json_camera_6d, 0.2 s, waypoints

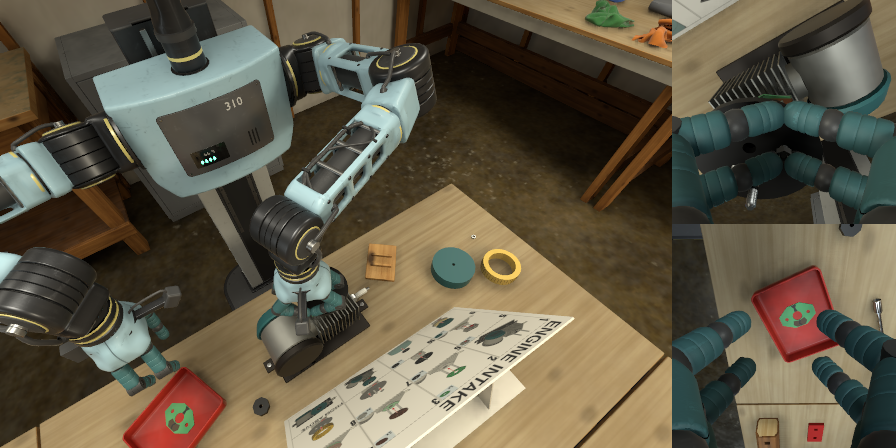R -275 200 510, 7 60 79, 54 64 -54, 41, tips 18 -29 131, 19 29 131, -19 28 131, -19 -29 131. L -43 140 578, 7 60 79, -99 11 1, 0, tips 19 7 110, 19 -7 109, -19 -8 109, -19 8 110. Base. Camera 723, -7 -60 -79
{"right": {"position": [-0.275, 0.200, 0.510], "rotation": [0.837, -0.470, 0.281, 0.543, 0.644, -0.539], "gripper": 0.041, "thumb": [0.018, -0.029, 0.131], "index": [0.019, 0.029, 0.131], "middle": [-0.019, 0.028, 0.131], "ring": [-0.019, -0.029, 0.131]}, "left": {"position": [-0.043, 0.140, 0.578], "rotation": [0.081, 0.790, -0.608, -0.994, 0.108, 0.007], "gripper": 0.000, "thumb": [0.019, 0.007, 0.110], "index": [0.019, -0.007, 0.109], "middle": [-0.019, -0.008, 0.109], "ring": [-0.019, 0.008, 0.110]}, "base": [0.000, 0.000, 0.000]}

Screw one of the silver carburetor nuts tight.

{"right": {"position": [-0.274, 0.200, 0.510], "rotation": [0.838, -0.468, 0.282, 0.541, 0.641, -0.544], "gripper": 0.041, "thumb": [0.018, -0.029, 0.131], "index": [0.019, 0.028, 0.130], "middle": [-0.019, 0.029, 0.131], "ring": [-0.019, -0.029, 0.131]}, "left": {"position": [-0.045, 0.141, 0.579], "rotation": [-0.049, 0.798, -0.601, -0.996, 0.004, 0.086], "gripper": 0.000, "thumb": [0.019, 0.004, 0.108], "index": [0.019, -0.004, 0.107], "middle": [-0.019, -0.005, 0.107], "ring": [-0.019, 0.004, 0.107]}, "base": [0.001, 0.000, 0.001]}
